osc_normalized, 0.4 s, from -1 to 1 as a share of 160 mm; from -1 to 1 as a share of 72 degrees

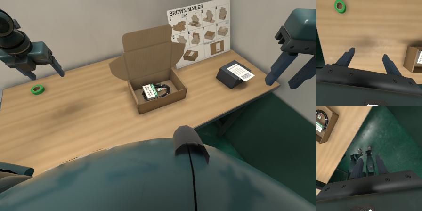R 359 -208 367, -1 0 -100, -5 -100 1, 36. L 421 461 229, 20 13 -97, 39 -92 -4, 82. Base. Head 9 54. Camera 101 12 579, 58 9 -81, 16 -99 0

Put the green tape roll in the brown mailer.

[0.000, 0.000, 0.000, 0.000, 0.000, 0.000, 0.34, 0.175, 0.645, -0.370, 0.036, -0.084, 0.121, -0.49, 0.000, 0.000, 0.000, 0.000, 0.000]
